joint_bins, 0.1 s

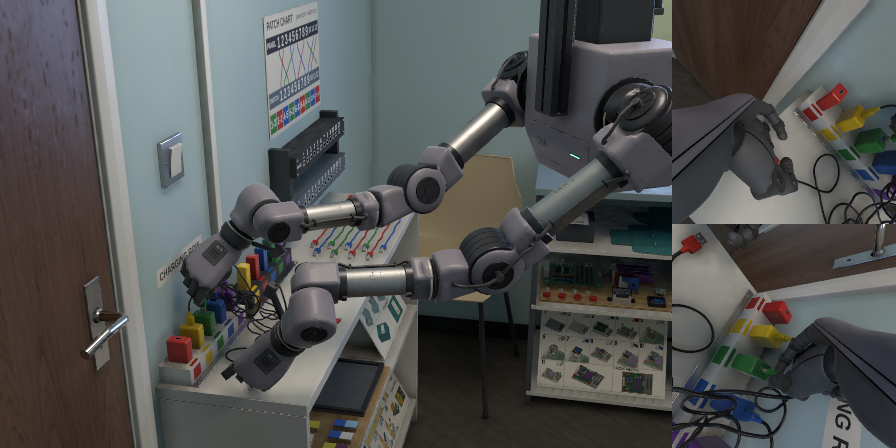R joints 52 -15 40 -23 -52 -42, 758 -153 117, 29 -55 -78, 73 66 -19, 0, tips 21 38 125, 21 54 121, 5 34 76, -11 32 67, -26 33 61. L joints 42 -12 49 23 -59 49, 691 14 52, -3 -86 -52, -82 -28 50, 13, tips 15 -27 108, 23 -66 110, 5 -44 74, -11 -40 66, -27 -38 59. Torso joints 457. Base. Camera 857 1332 785, -23 -91 -34, -97 26 -3

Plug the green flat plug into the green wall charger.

128 128 127 128 129 129 0 128 128 128 128 128 128 128 128 128 128 128 128 128 128 128 128 128 128 128 128 128 35 128 128 128 128 128 128 128 128 128 128 128 128 128 128 128 128 128 128 128
